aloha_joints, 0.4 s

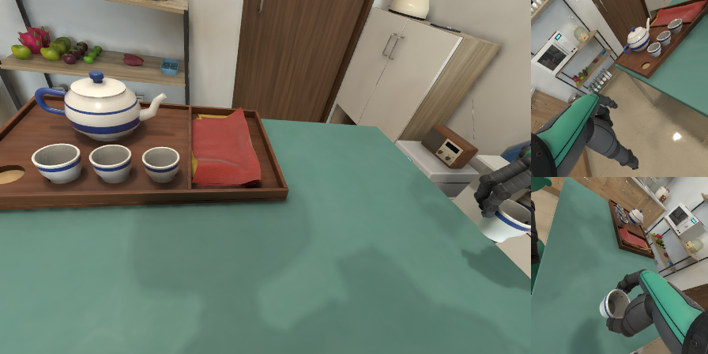R joints 123 130 -73 110 125 -96 -54, 289 -515 116, 0 -1 -100, 74 67 0, 46, tips 15 14 124, 24 75 126, 6 75 125, -10 41 58, -22 41 52. L joints 49 72 13 107 92 -95 -10, 510 391 152, 1 0 -100, -86 50 -1, 69, tips 15 11 123, 15 -103 124, 6 -44 75, -10 -40 66, -21 -39 59. Torso joints 65. Base. Head -29 20. Camera 257 -45 321, 62 -45 -64, -44 -88 19
[0.854, 1.263, 0.233, 1.876, 1.607, -1.664, -0.169, 0.72, 0.015, 0.011, 0.123, 0.015, -0.103, 0.124, 0.006, -0.044, 0.075, -0.010, -0.040, 0.066, -0.021, -0.039, 0.059, 2.152, 2.274, -1.269, 1.918, 2.174, -1.667, -0.943, 0.48, 0.015, 0.014, 0.124, 0.024, 0.075, 0.126, 0.006, 0.075, 0.125, -0.010, 0.041, 0.058, -0.022, 0.041, 0.052, 0.065, 0.000, 0.000, 0.000, -0.499, 0.352]

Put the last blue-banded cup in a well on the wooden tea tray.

[0.851, 1.262, 0.234, 1.875, 1.606, -1.664, -0.170, 0.72, 0.015, 0.011, 0.124, 0.015, -0.104, 0.124, 0.006, -0.044, 0.075, -0.010, -0.040, 0.066, -0.021, -0.039, 0.059, 2.106, 2.149, -1.258, 2.122, 2.105, -1.421, -0.580, 0.32, 0.016, 0.032, 0.122, 0.023, 0.067, 0.124, 0.006, 0.066, 0.123, -0.010, 0.042, 0.056, -0.021, 0.041, 0.052, 0.065, 0.000, 0.000, 0.000, -0.497, 0.352]
